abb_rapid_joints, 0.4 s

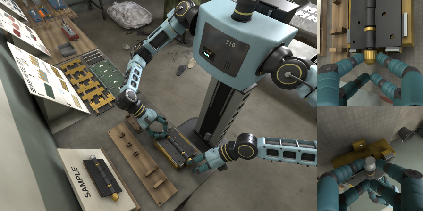R joints 43 25 -57 88 93 -80 -125, 397 23 880, -36 64 -68, -89 -1 46, 15, tips 19 -15 130, 19 15 130, -19 5 126, -19 -5 126. L joints 23 86 -63 137 -154 32 -109, 387 208 865, 54 -37 -75, -82 -1 -58, 17, tips 19 16 131, 19 -17 131, -19 -8 129, -19 8 129. Torso joints 715. Base. Camera 652 315 1565, -38 -49 -79, -79 61 1
T_ROB_R: MoveAbsJ [43.1,25.3,-57.4,87.8,93.1,-79.5,-124.8], vmax, fine, tool0;
T_ROB_R: g_MoveTo 14.6;
T_ROB_R: Set_thumb [19.0,-15.4,129.8];
T_ROB_R: Set_index [18.6,15.4,129.9];
T_ROB_R: Set_middle [-18.6,4.8,126.5];
T_ROB_R: Set_ring [-18.6,-5.4,126.3];
T_ROB_L: MoveAbsJ [22.7,85.7,-63.3,137.1,-153.6,31.6,-108.7], vmax, fine, tool0;
T_ROB_L: g_MoveTo 16.9;
T_ROB_L: Set_thumb [19.0,16.4,130.9];
T_ROB_L: Set_index [18.6,-16.7,131.2];
T_ROB_L: Set_middle [-18.6,-8.2,128.6];
T_ROB_L: Set_ring [-18.6,7.6,128.8];
Set_torso [714.6];
Set_base [0.0,0.0,0.0];

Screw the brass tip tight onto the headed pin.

T_ROB_R: MoveAbsJ [39.4,32.7,-59.1,105.1,78.4,-68.5,-123.5], vmax, fine, tool0;
T_ROB_R: g_MoveTo 0.4;
T_ROB_R: Set_thumb [19.2,5.8,119.8];
T_ROB_R: Set_index [16.6,-18.6,108.9];
T_ROB_R: Set_middle [-18.6,-15.3,113.0];
T_ROB_R: Set_ring [-18.6,15.2,112.8];
T_ROB_L: MoveAbsJ [39.8,69.9,-60.0,118.4,-96.2,66.2,-137.7], vmax, fine, tool0;
T_ROB_L: g_MoveTo 28.7;
T_ROB_L: Set_thumb [19.0,23.4,131.0];
T_ROB_L: Set_index [18.6,-21.6,131.3];
T_ROB_L: Set_middle [-18.6,-19.2,130.6];
T_ROB_L: Set_ring [-18.6,18.7,130.3];
